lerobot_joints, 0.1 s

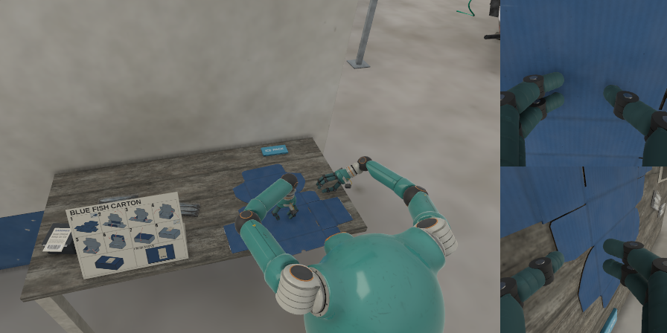R joints 57 50 -42 54 121 -68 -85, 592 -237 59, 17 78 -60, 14 58 80, 39, tips 0 -28 146, 12 27 147, -12 27 147. L joints 82 24 -70 71 74 -84 -31, 514 11 38, 1 0 -100, 6 100 0, 39, tips 0 29 145, 12 -28 147, -12 -28 147. Torso joints 471. Base. Camera -284 518 1236, 67 -28 -69, -37 -93 2
{"right_j1.pos": 56.5, "right_j2.pos": 50.4, "right_j3.pos": -41.9, "right_j4.pos": 53.5, "right_j5.pos": 121.2, "right_j6.pos": -67.7, "right_j7.pos": -85.3, "right_grip.pos": 31, "right_thumb_x.pos": 0.0, "right_thumb_y.pos": -28.5, "right_thumb_z.pos": 145.7, "right_index_x.pos": 11.5, "right_index_y.pos": 27.4, "right_index_z.pos": 146.7, "right_middle_x.pos": -11.5, "right_middle_y.pos": 27.4, "right_middle_z.pos": 146.7, "left_j1.pos": 82.1, "left_j2.pos": 24.4, "left_j3.pos": -69.9, "left_j4.pos": 71.2, "left_j5.pos": 73.8, "left_j6.pos": -84.3, "left_j7.pos": -31.4, "left_grip.pos": 31, "left_thumb_x.pos": 0.0, "left_thumb_y.pos": 28.9, "left_thumb_z.pos": 145.4, "left_index_x.pos": 11.5, "left_index_y.pos": -27.5, "left_index_z.pos": 146.8, "left_middle_x.pos": -11.5, "left_middle_y.pos": -27.5, "left_middle_z.pos": 146.8, "t1.pos": 470.7, "forward.pos": 0.0, "left.pos": 0.0, "turn_left.pos": 0.0}

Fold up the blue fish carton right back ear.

{"right_j1.pos": 55.8, "right_j2.pos": 47.1, "right_j3.pos": -40.8, "right_j4.pos": 48.3, "right_j5.pos": 121.6, "right_j6.pos": -67.8, "right_j7.pos": -89.9, "right_grip.pos": 31, "right_thumb_x.pos": 0.0, "right_thumb_y.pos": -28.7, "right_thumb_z.pos": 145.8, "right_index_x.pos": 11.5, "right_index_y.pos": 27.7, "right_index_z.pos": 146.8, "right_middle_x.pos": -11.5, "right_middle_y.pos": 27.7, "right_middle_z.pos": 146.8, "left_j1.pos": 81.3, "left_j2.pos": 23.3, "left_j3.pos": -70.4, "left_j4.pos": 69.5, "left_j5.pos": 73.0, "left_j6.pos": -83.0, "left_j7.pos": -32.0, "left_grip.pos": 32, "left_thumb_x.pos": 0.0, "left_thumb_y.pos": 29.3, "left_thumb_z.pos": 145.9, "left_index_x.pos": 11.5, "left_index_y.pos": -27.9, "left_index_z.pos": 146.9, "left_middle_x.pos": -11.5, "left_middle_y.pos": -27.9, "left_middle_z.pos": 146.9, "t1.pos": 470.7, "forward.pos": 0.0, "left.pos": 0.0, "turn_left.pos": 0.0}
